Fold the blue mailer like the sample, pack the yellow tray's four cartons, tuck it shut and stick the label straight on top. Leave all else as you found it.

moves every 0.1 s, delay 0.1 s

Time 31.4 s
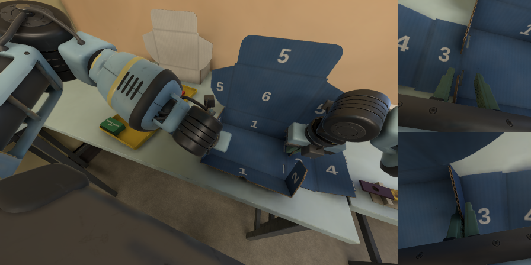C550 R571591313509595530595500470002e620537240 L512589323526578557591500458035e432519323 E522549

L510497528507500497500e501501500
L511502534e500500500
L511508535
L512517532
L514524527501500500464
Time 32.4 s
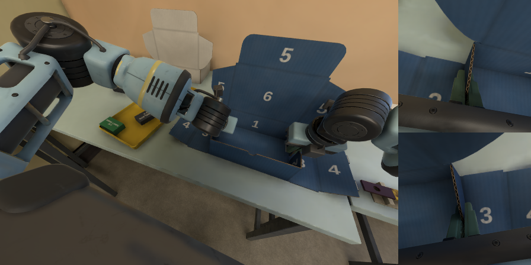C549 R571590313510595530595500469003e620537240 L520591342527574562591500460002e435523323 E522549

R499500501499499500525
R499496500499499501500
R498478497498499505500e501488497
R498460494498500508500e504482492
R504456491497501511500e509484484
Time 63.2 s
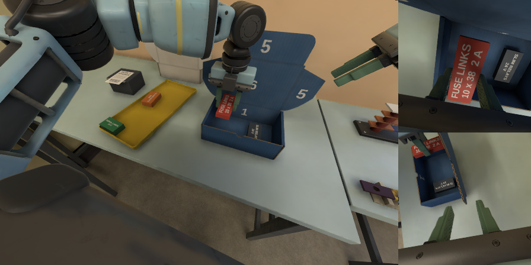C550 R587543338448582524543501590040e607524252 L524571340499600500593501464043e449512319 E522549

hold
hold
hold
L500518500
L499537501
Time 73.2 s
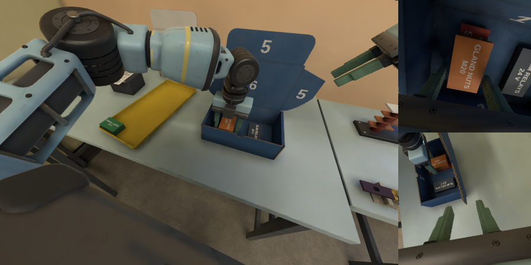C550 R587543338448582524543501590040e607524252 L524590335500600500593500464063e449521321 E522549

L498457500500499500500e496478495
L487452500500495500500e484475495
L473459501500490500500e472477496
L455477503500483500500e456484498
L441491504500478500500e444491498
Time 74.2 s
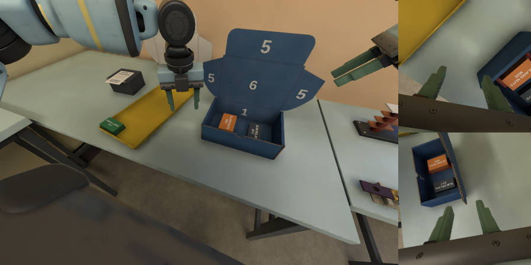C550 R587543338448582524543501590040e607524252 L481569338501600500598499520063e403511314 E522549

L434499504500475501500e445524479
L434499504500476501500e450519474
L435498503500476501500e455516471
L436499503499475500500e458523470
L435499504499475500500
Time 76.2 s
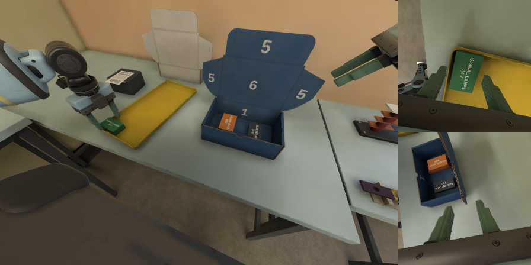C550 R587543338448582524543501590040e608524252 L417589342500600500551500586063e363536286 E522549

hold
hold
L500499500
hold
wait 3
L500478500
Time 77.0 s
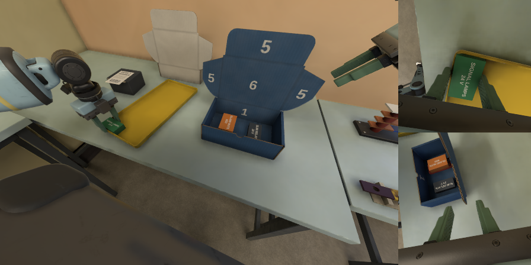C550 R587543338448582524543501590040e607524252 L417592342500600500551500586048e363537286 E522549

L502457500
L510450499500503500500
L520455499500506500500
L539470498500512500500
L557485497500518500507e526482530
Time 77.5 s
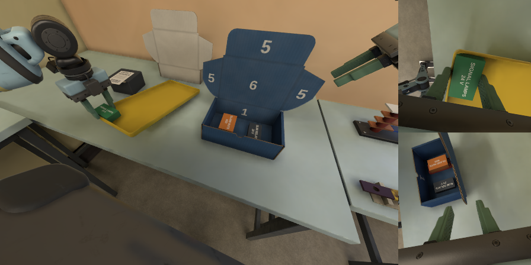C550 R587543338448582524543501590040e608524252 L421574342500600500554500584048e366533290 E522549

L566495496500521500500e532481533
L566498496500521499500e538480533
L565499496500520499508
L565499496500520499500
L565500496500520500500
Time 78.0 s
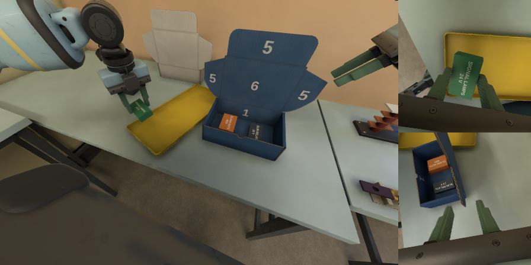C550 R587543338448582524543501590040e607524252 L454570339500600500580500560046e385523307 E522549

L565499496500519500500e553490525
L565499496500519499500e556491521
L565499496500520499500e558493517
L565499496500520500500e560496513
L566499496500520500500e561497508
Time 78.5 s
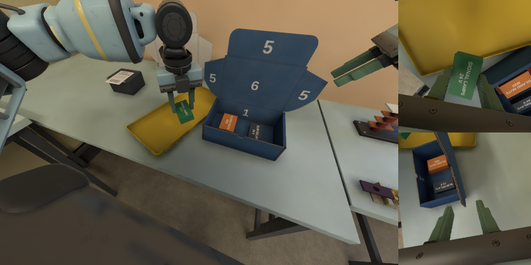C550 R587543338448582524543501590040e607524252 L490569337500600500597500526045e415518320 E522549

L565499496501520499500e561498503
L565498496501520499500e562500498
L565498496500520500500e565503493
L565499496500519500500e566504487
L562500497501518500500e564505481
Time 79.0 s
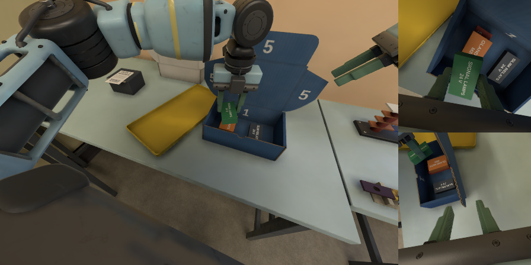C550 R587543338448582524543501590040e607524252 L529568333499600499599500485045e457518319 E522549

L558499497501518499500e561505476
L539499498500512499500
L514499500
L500499502
L498499502501500500500
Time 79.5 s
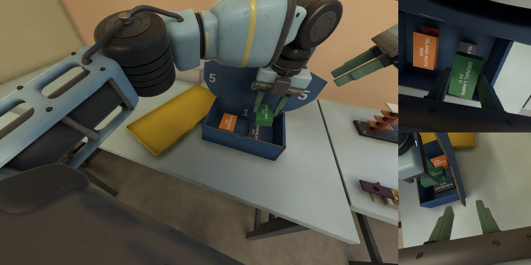C550 R587543338448582524543501590040e607524252 L550568331500600499593500464045e475520311 E522549

hold
L500501500500500500500
L501513500
L501528499500501500500
L502537498
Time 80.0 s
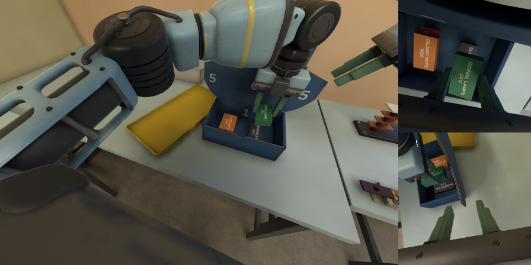C550 R587543338448582524543501590040e607524252 L550570332500600500593500464045e475521311 E522549

L502536498
L501529499
L500519500
L499509500
L500505500
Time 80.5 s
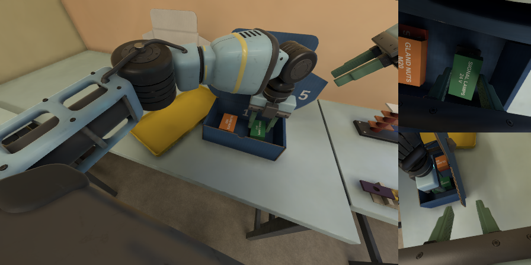C550 R587543338448582524543501590040e607524252 L550586331500600500593500463046e475530313 E522549

hold
hold
L499503500499501500514
L499502500
hold
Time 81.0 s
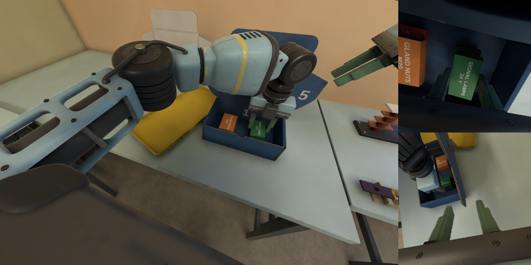C550 R587543338448582524543501590040e607524252 L550587331500600500593500463051e475530313 E522549

L500494500
Re500500501 L500475499e500484498
L497457500e498475497
L481458506500502500500e480477505
L462471513500504500500e463484515
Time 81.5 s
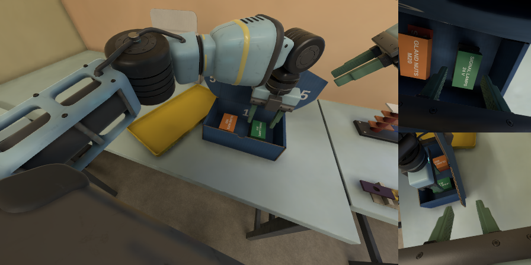C550 R587543338448582524543501590040e607524252 L550577331500600500593500463059e475524313 E522549

L448484519500505500500e449490519
L442493522500506500500e444496518
L439498522499506500500e442498514
L440498522499507500500
L440498522500507501500
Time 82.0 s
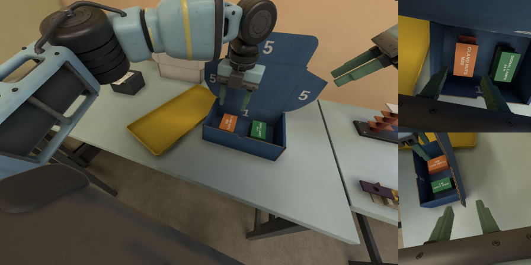C550 R587543338448582524543501590040e607524252 L520568342501600500588499453059e442519322 E522549

L440497522500506501500
L439498522499506501500e451502498
L439498523499506500500e453501495
L440498523500507500500e456504493
L444502524500507501500e463505492
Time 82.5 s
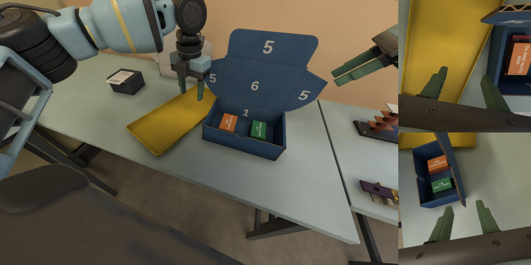C550 R587543338448582524543501590040e607524252 L490567354501600500582499443059e420521322 E522549

L466516530500506501500
L489531534500505500500
L501543523500504501500
L502545510
L501545502
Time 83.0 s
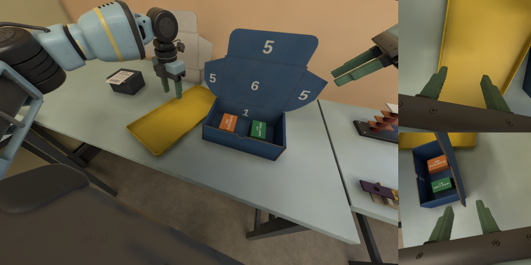C550 R587543338448582524543501590040e607524252 L475581368500600500575500434059e413530322 E522549

L497541501e498516501
L486525504500497499500e490509498
L474508507500496499500e482503495
L468500509500495500500e480500493
L467500509500495500500e482501494
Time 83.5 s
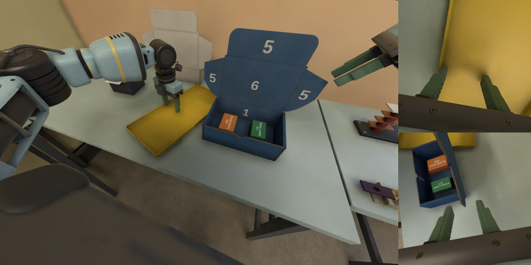C550 R587543338448582524543501590040e607524252 L469595370500600500577499437059e409534321 E522549

L468500509500495500500e482500493
L467501509500495501500
L467499509500495500500
L467500508500495500500
L467500508500495500500
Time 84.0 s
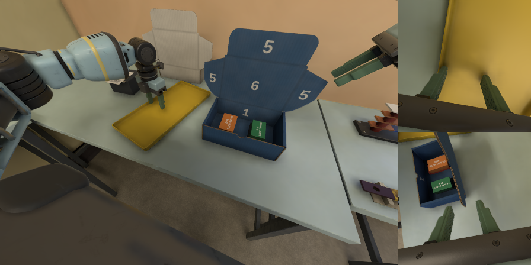C550 R587543338448582524543501590040e607524252 L451595376500600500583500444059e400535318 E522549

L470500508500496500500
L482500505
L493500502500499501500
hold
hold
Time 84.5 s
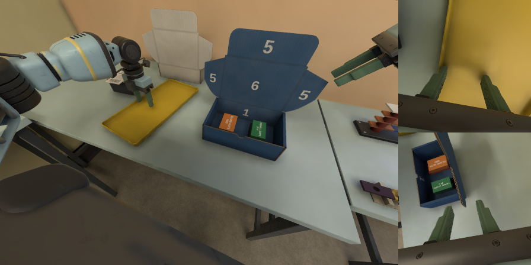C550 R587543338448582524543501590040e607524252 L439595379500600500586500449059e395536315 E522549

L507475499501502499481e501487500
L516451497502506497500e502478500
L528447496503515493500
L537458496503524489500
L542464497504527487500
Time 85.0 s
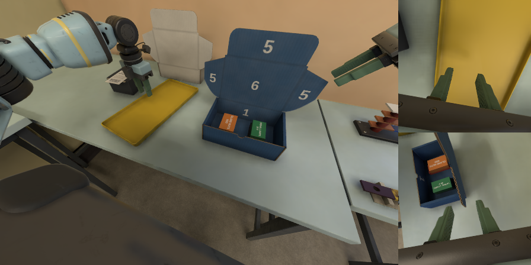C549 R587543338448582524543501590040e607524253 L448577378508600503577496436040e397528316 E522549

L543466497505527487500
L543466496505528487500
L543466495504528486500e517493506
L542466495504528486500e520490506
L542466495505527487500
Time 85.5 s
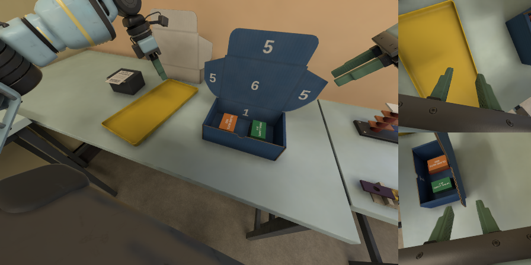C550 R587543338448582524543501590040e607524252 L469560375531595500537488408040e403526318 E522549

L543469495505527487500
L545473494505528487500
L548483494505528487500
L547492494504525487500
L530498496503516492500
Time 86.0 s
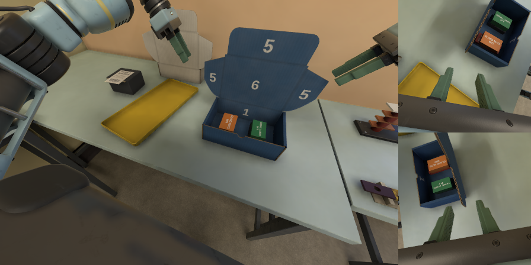C550 R587542338448582524543501590040e607524252 L493544372550585487483495402040e420523322 E522549

hold
hold
hold
hold
hold
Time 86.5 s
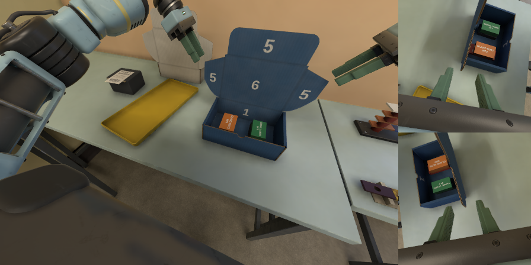C550 R587542338448582524543501590040e607524252 L500543371554582482469499405040e426524323 E522549

R494511502499499500490e500503499 L508511499500501500489
R488522503499497500500e500508501 L515522498500503500500
R486527504500496500500 L519528498499505500500
R488525503500497501470 L517526499499504500470
R493514501 L510514499500502500500
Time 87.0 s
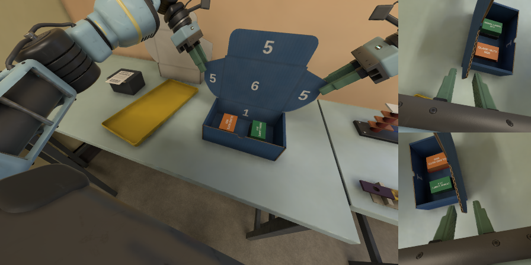C550 R582553339447582521538502592016e607529253 L508554370553582478464498407015e431529324 E522549

hold
L499499500
R500499500
hold
hold
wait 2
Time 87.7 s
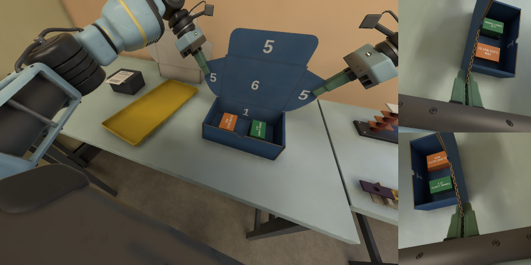C550 R582554339446582521538502592002e608530253 L508555370553582478464499407002e432530324 E522549

hold
R501499499
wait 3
R499499497500507499508 L499500497500493500508
R498500495500514499500 L498501494500485500500e472499499
R496500492500518500500 L498500491500482501500
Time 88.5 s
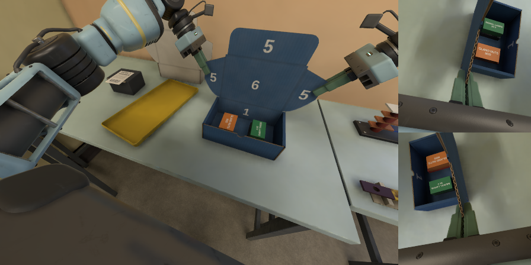C550 R581554338448582525545501589002e612530249 L508555369555582482471499404002e425530324 E522549

R495500492499519500500e518498478 L498500491500481501500
R495499493499519500500 L499500491500480501500
R494499494500519499500 L500500491500480500500
R493499493500519499500 L500500491501481500500
R493499493500519499500 L501500491502481500500
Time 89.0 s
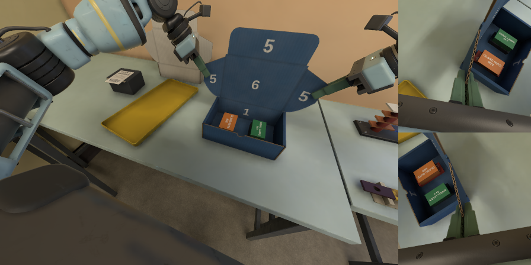C550 R579554335459582540570501571002e619529240 L507555365557582501503499400002e414529322 E522549

R492500493501519499500 L501501490503482500500
R492501494501519499500 L501501490503482500500
R491501494501518499500e502490494 L502501490503482499500e493489496
R491501494501518500500e501489495 L503502490503482499500
R491502494501518500500 L503502490504482498508
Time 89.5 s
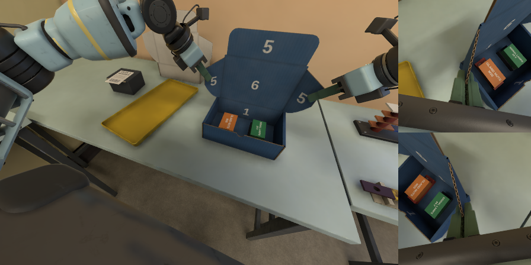C550 R575554331477581554591498542002e622526234 L508555359555580524537502407002e407526319 E522549

R490503495502518500500 L503503490505481497500
R490504495502518500508 L503503490506482496500
R490504495501518500500 L504504491506482496500
R490505495501518501500 L504504491506482496500
R490505495501518501500 L505505492507483495500
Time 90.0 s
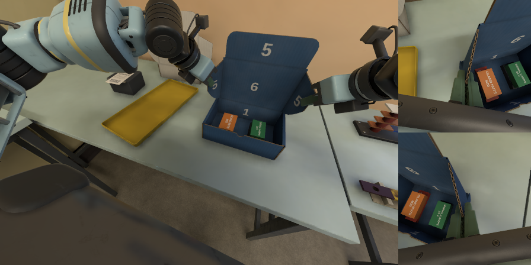C550 R570556329498577564600496509003e621523235 L509557354547575547567505426003e407523319 E522549

R490505496502518501500e489492514 L505505492507483494500
R490504497503517502500 L504506492507483494500
R490505497503517502500 L505506492506483494500
R490506497503517502500 L505507493506483494500
R490505498504516502500 L506508494506483493500e526504506
